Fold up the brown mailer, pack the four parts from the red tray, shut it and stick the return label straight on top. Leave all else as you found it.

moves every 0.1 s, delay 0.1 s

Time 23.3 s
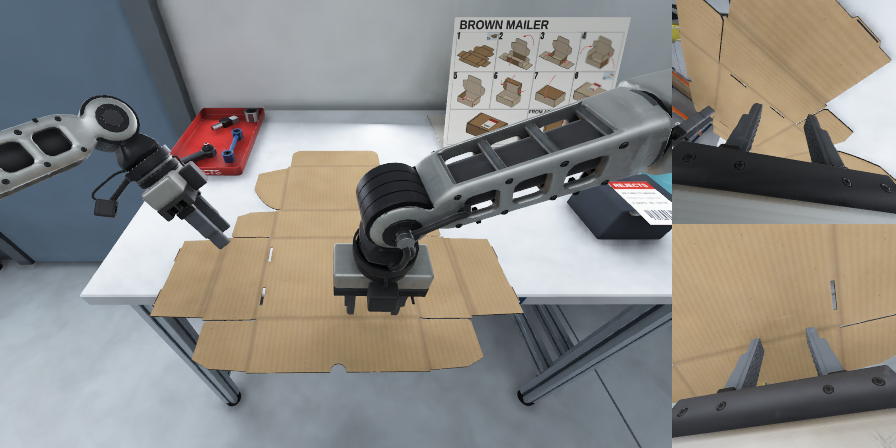C546 R515604303500600508600500497053e583524299 L455597335554582484468538587052e390549280 E500545

R499501485496499500500 L485495531484480489500
R499501486496499500500 L485496530484480490500
R500502486497499500500 L485495530484480490500
R500503487497499500500 L486496529485481491500
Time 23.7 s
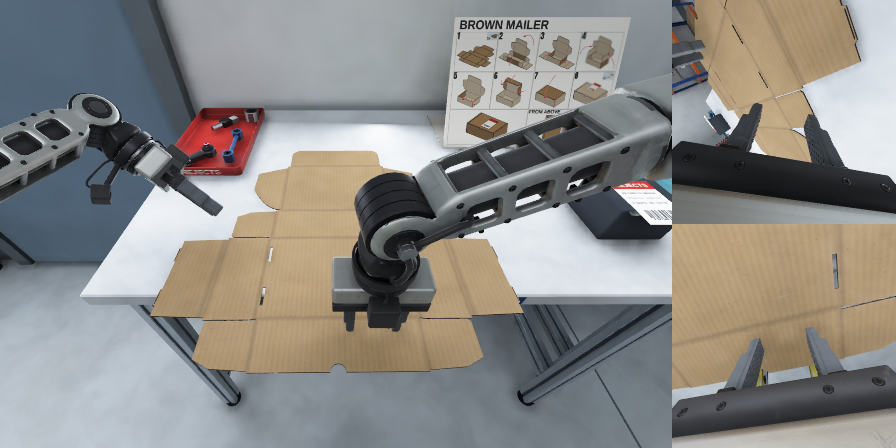C546 R514605297500600502600500499053e582525299 L449594348571568484454563562052e396551286 E500545

R500506491 L491500519491488494500
R499510497 L497504507
R500513499 L499506500
R500514500 L500507500
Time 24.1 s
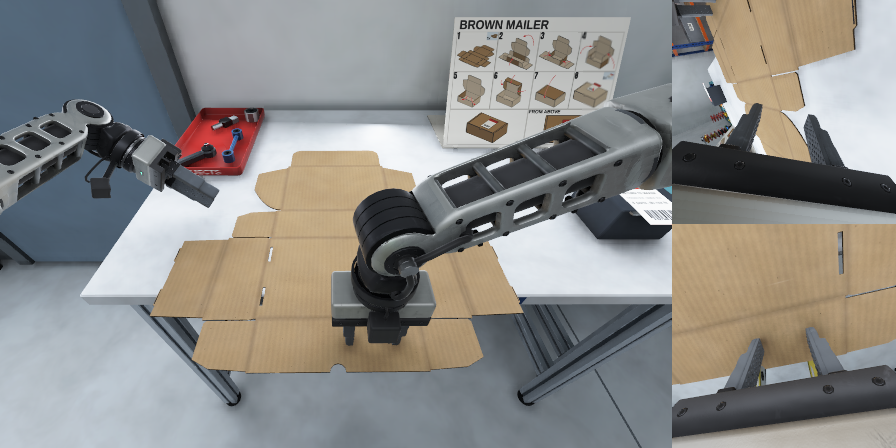C546 R514608294500600500600500499053e582527300 L446594355578561487451573548052e402553290 E500545

R500513501 L500507500
R500513501 L500506500
R500509500 L499504500
hold
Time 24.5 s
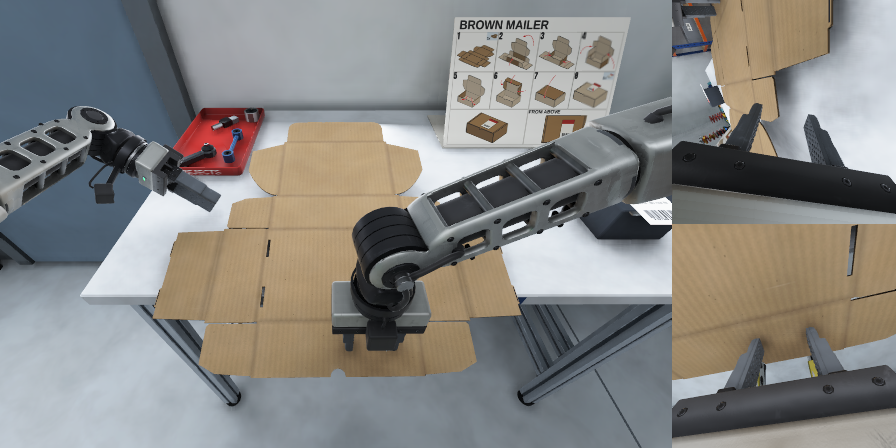C546 R514613294500600500600500499053e581531300 L446597355578561487451573548052e403554290 E500545

L500500500
hold
L502500500
L512503501499500500500
